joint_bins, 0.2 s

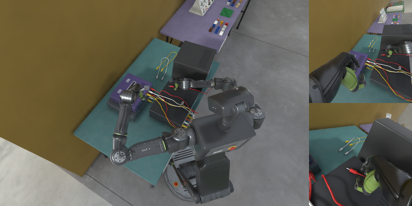R joints 73 10 -90 82 34 -78 108, 571 42 144, 11 25 -96, 91 -40 1, 11, tips 17 29 107, 17 66 108, 6 43 74, -10 41 66, -21 39 59. L joints 77 95 -49 119 107 -71 36, 381 336 419, -1 -42 -91, -100 1 0, 11, tips 18 -29 106, 17 -65 107, 6 -43 74, -10 -40 66, -21 -39 60. Torso joints 453. Base. Camera -252 436 1391, 49 -13 -86, -26 -96 0

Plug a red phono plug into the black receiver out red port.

128 125 128 123 128 130 127 29 128 128 128 128 128 128 128 128 128 128 128 128 128 128 128 128 128 128 128 128 128 128 28 128 128 128 128 128 128 128 128 128 128 128 128 128 128 128 128 128 128 128
